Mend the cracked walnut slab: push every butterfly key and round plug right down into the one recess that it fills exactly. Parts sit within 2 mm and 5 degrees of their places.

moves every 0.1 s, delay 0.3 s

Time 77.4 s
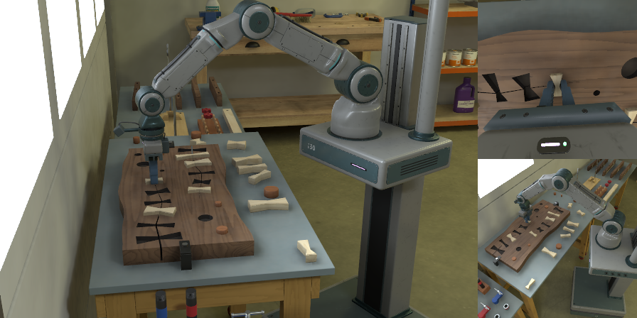C521 R436667642499600499480500598014e505559665

R500499500
R500498500
R500495500
R500491500500500500503
R500487500
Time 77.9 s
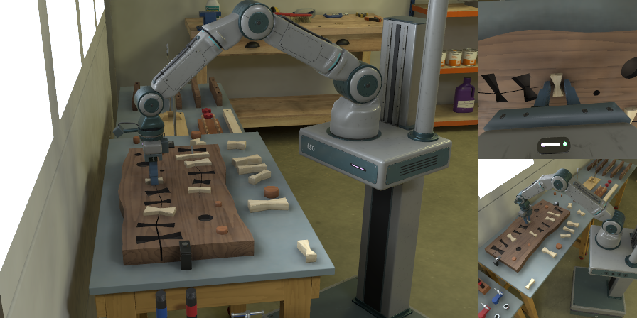C521 R436667642500600500480500598027e505559664

R500485501500500500506
R502490506500502500500
R504496514500505500506
R506499527500510500500
R509500538500513500500
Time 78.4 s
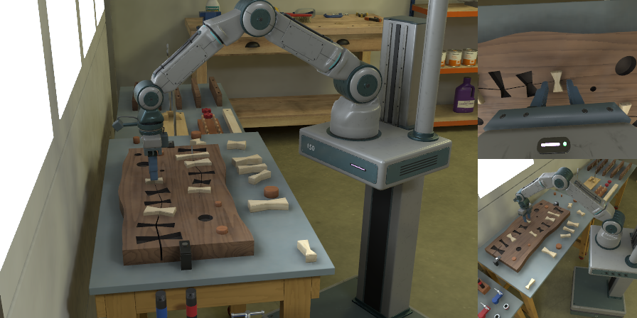C521 R436661643500600500480500598036e507555665

R512499547500516500500
R513500550500517500500
R512500551500518500500
R512500551500518500500
R513500551500518500500
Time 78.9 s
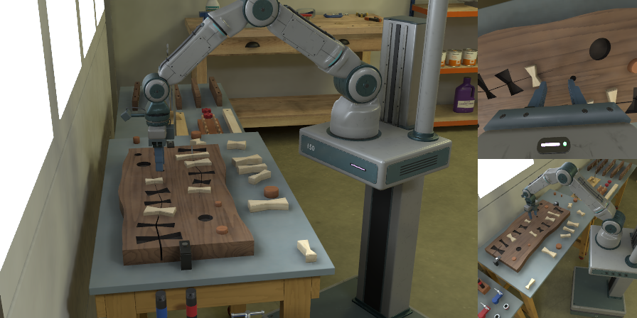C521 R441661660500600500502500600042e510549673

R513499551500518500500
R513500551500518500500
R512500551500517500500
R512500551500517500500
R512500551500518499500
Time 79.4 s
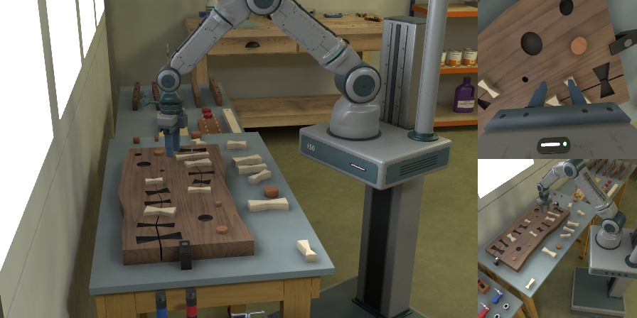C521 R447661687500600500534500594042e513543684

R512500551500518500500
R513500550500518500500
R513500551500518500500
R512501550500517500500
R511505548501516500500
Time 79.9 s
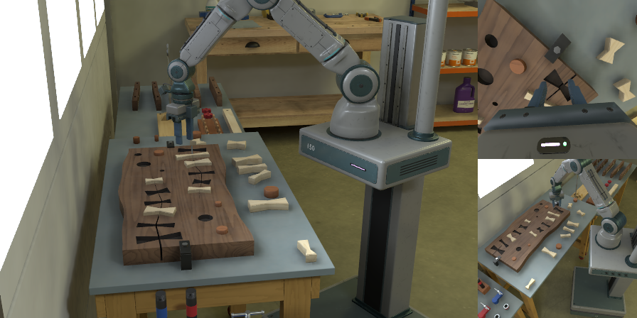C521 R454661714500600500562501578042e514542696

R511508543501515500500
R508508532500511500500
R505505520500507500500
R502502509
hold
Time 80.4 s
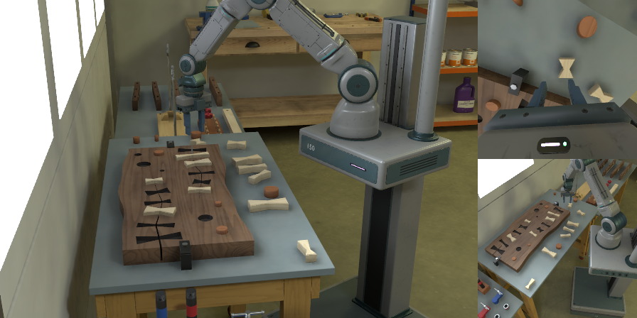C521 R460664739500600500582500557042e513544706

R500500500500501500500
hold
R500500500500500500500
hold
hold
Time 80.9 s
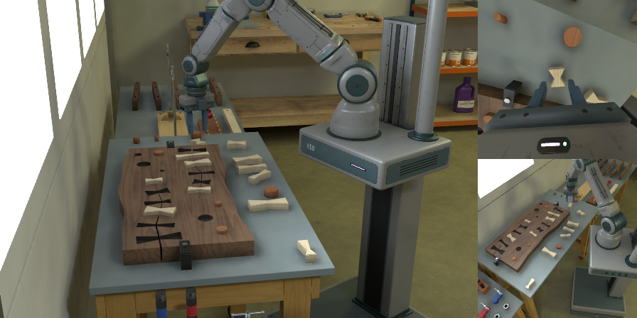C521 R460664743500600500585500552042e513545707

R500511499
R500521499
R500523499
R500517500
R500511499
R500506499
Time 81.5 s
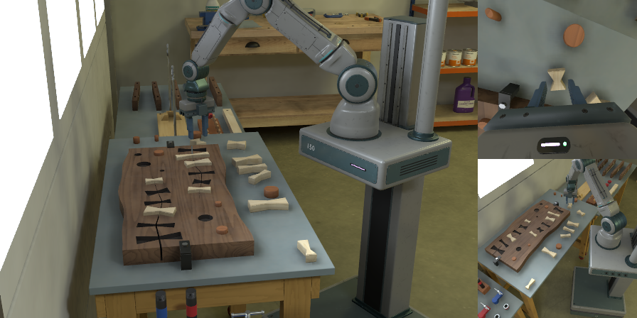C521 R460671742500600500585500553042e510549708

R500502500
hold
R500499500500500500460
R500500500500500500460
R500500500500499500462
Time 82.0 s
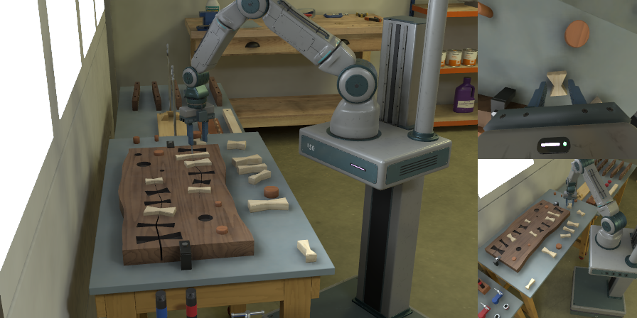C521 R460674742500600500585500553042e509551709

hold
R500499500
R500496500
R500490499
R501480493500499500500
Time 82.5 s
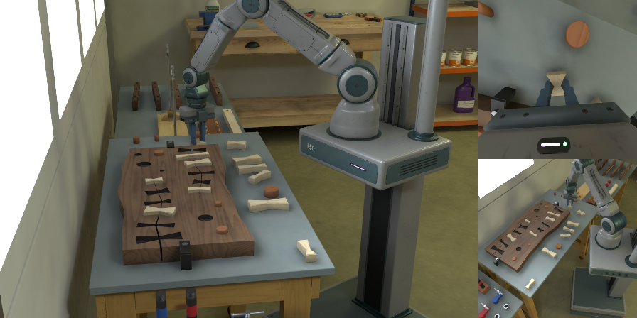C521 R460674742500600500585500553023e509550709

R502472485500496500500
R503469470500492499500
R504472458500489499500e519476478
R504480449500487500500
R505489445500486500500
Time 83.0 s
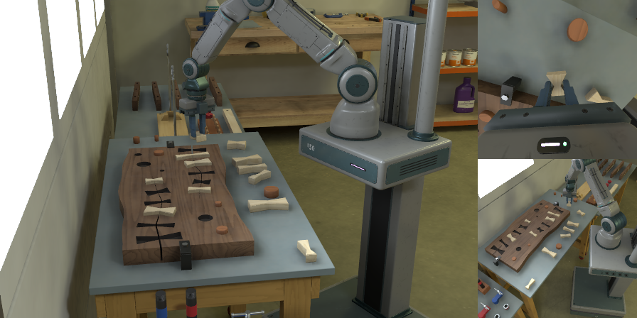C521 R461663736500600500581500558023e514543704

R505496444500485500500
R505499443500485500500
R505499444500485500500
R505500444500485500500
R505500444499486499500
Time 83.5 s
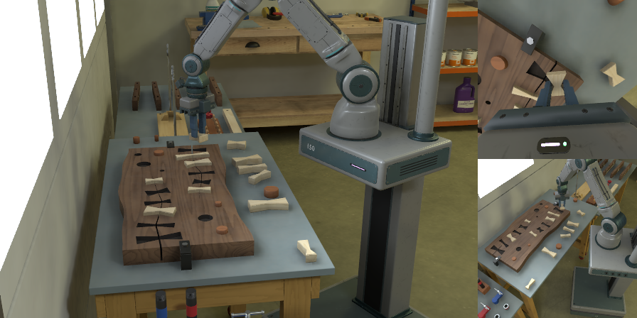C521 R464658707500600500564500577023e521535691

R505500444499486499500
R505500444500485500500
R505500444500485501500
R505500444500485500500
R505501444499486500500
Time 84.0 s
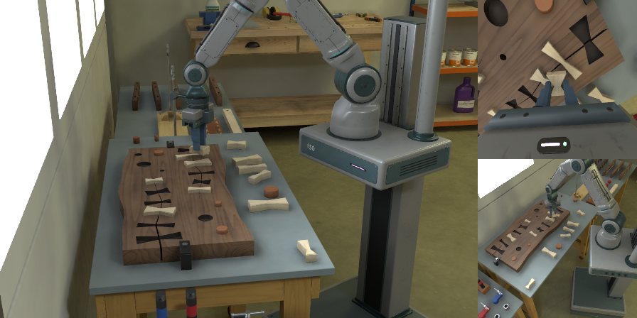C521 R466658678500600500541500591023e524533678

R505503447499486500500
R504505452500487500500
R503505465500491500500
R501504478500494500500
R501502490
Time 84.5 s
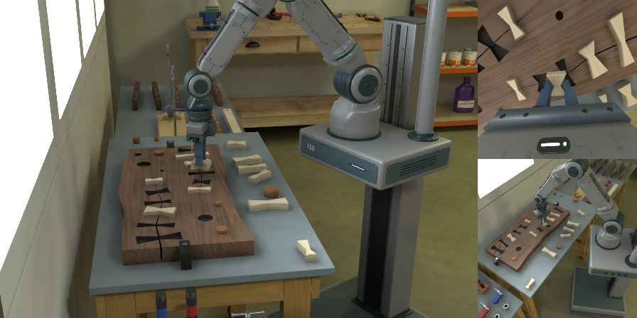C521 R469659649500600500516500599023e526535666

hold
R500500500
hold
hold
hold
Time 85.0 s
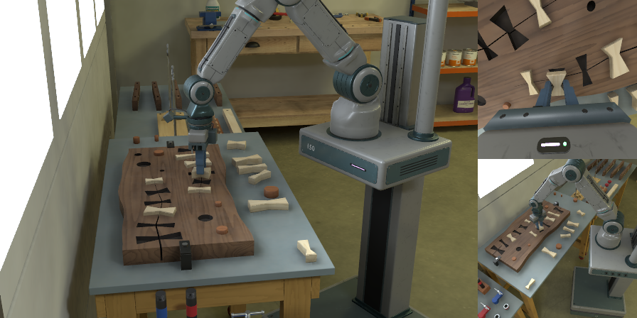C521 R470660643500600500511500599023e525537663

hold
R500505501
R500509501
R500511500
R500508500
R500507500
R500508500
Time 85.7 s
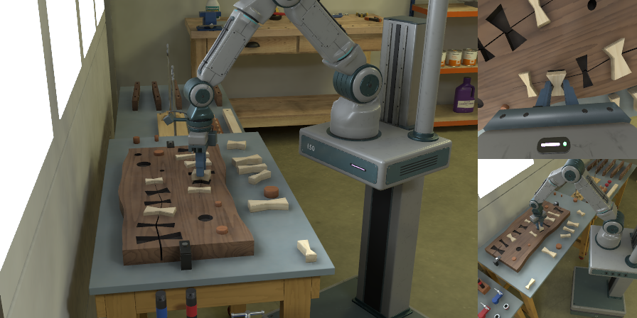C521 R470663644500600500511500599023e524538663

R500509500
R500509501
R500509501
R501508501
R501508500
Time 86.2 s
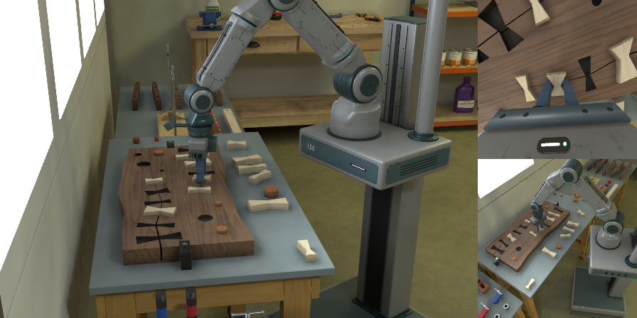C521 R470666644500600500511500599023e522540662

R501509500
R501510500
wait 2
R500505500
R500501500500500499513
R500500500
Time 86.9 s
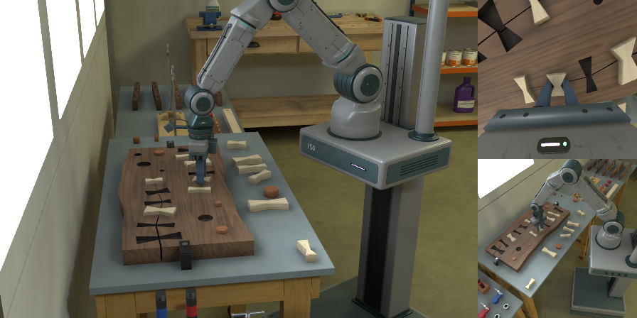C521 R470667644499600500511500599023e522540662

hold
hold
R500499501
R500495500
R500491500
R501487501500499500500
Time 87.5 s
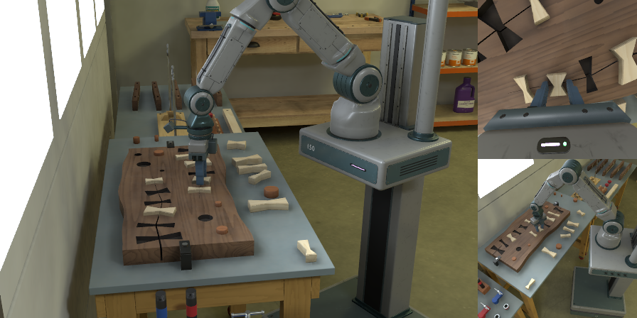C521 R470667644500600500511500599036e522540662

R504486503500497500497
R512491507500493500500
R521496512500487500500
R531499519500480500500
R537500523500475500500
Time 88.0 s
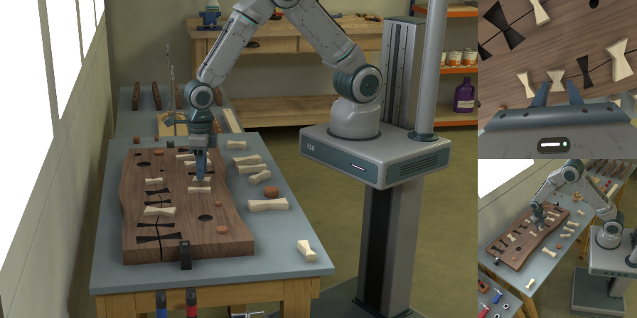C521 R471662644500600500508500600033e525536664

R541500525500474500500
R541500525500473499497
R541500525500473499497
R541501525500473500500
R539505523500475500500
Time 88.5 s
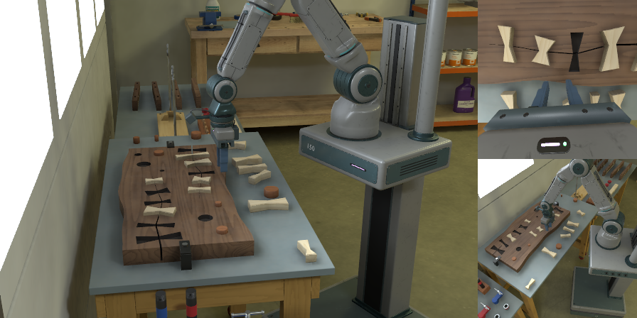C521 R488662655499600500469500595033e533528674

R535507521500477499500
R526507516500483499500
R516505510500490500500
R508503504500495500500
hold
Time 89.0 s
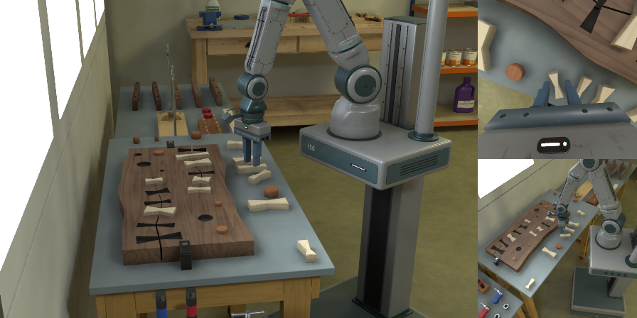C521 R508664667500600500430500571030e538524682

hold
hold
hold
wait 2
R500511500
R500521500
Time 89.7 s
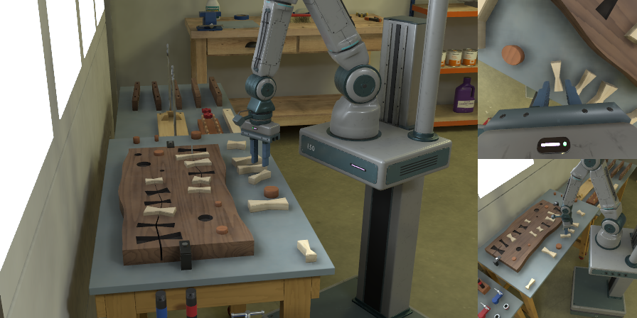C521 R511665669500600500425500567030e538524682

R499522500
R499517500
R500510500500500500500
R500505500
hold
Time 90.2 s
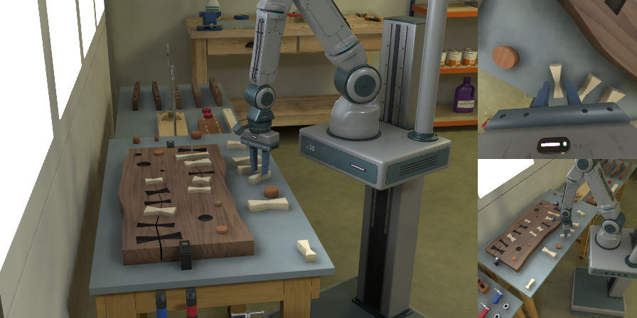C521 R511673669500600500425500567030e530529678

hold
R500500500500500500470
hold
hold
hold
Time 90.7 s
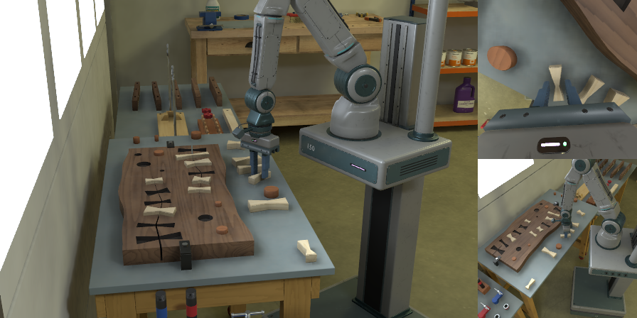C521 R511674669500600500425500567026e529530677

hold
R499496500
R496490499500502500500
R488480497500506500500
R479472495500510500500
R469470494500514500500
R462472492500517500500
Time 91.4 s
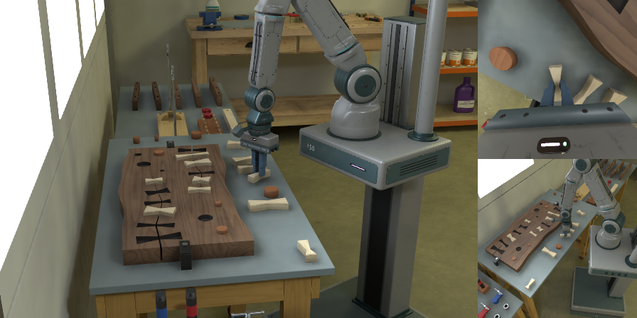C521 R510671669500600500427500568012e532527679

R458480491500519500500
R458489491500520500500
R458497491500520500500
R458500491501519500500
R460503492501518501500
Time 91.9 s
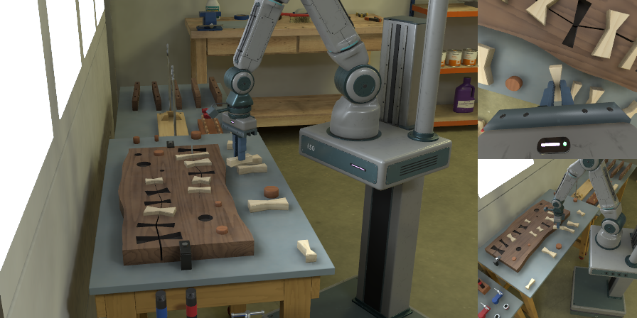C521 R492658665500600500449500586012e535526680

R464505492500516501500
R474506494500512501500
R483504497500508500500
R492502499
hold
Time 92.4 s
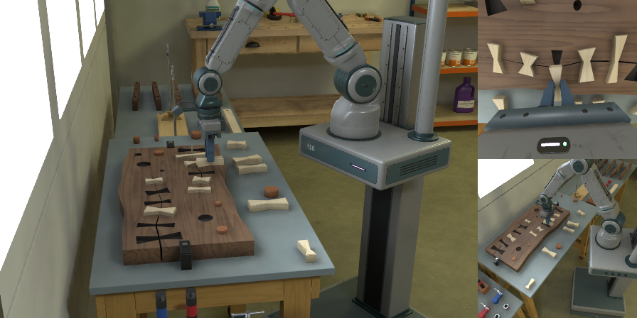C521 R471659660500600500480500598012e525533675

R500500500500500501500
Re500499504
hold
hold
hold
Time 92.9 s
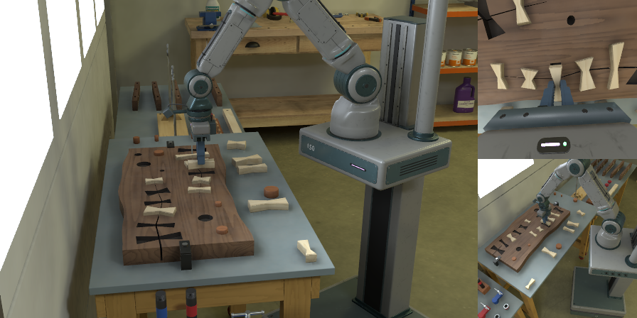C521 R468660660500600500485500599012e524535675

hold
R500505500
R500510501
R500510500
R500508500
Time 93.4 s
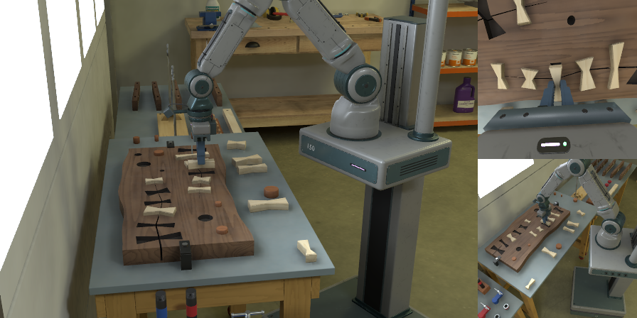C521 R468660660500600500484500599012e523535676

R500507500
R500508500
R501508500
R501509501
R500509501
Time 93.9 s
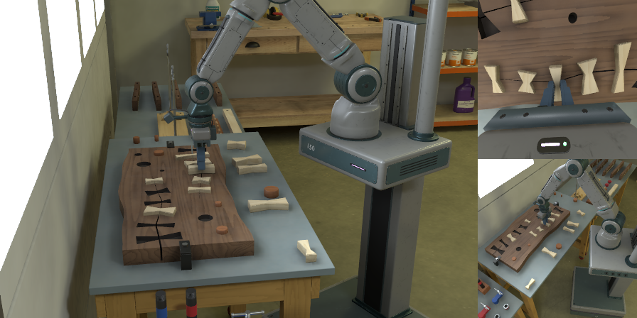C521 R468665660500600500484500599012e520537675

R500509501
R501508501
R501509500
R501510500
hold
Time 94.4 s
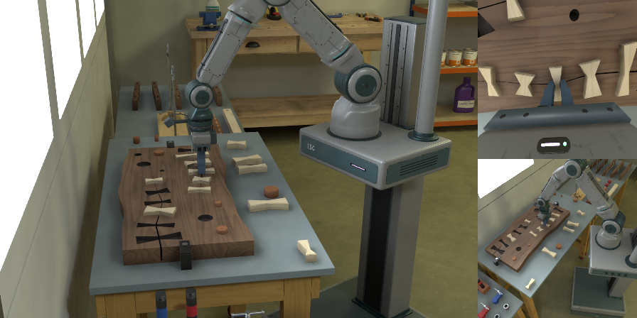C521 R468667660499600500484500599012e519538675

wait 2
R500505501
R500501500500501499513
hold
R500500501500500499500
hold
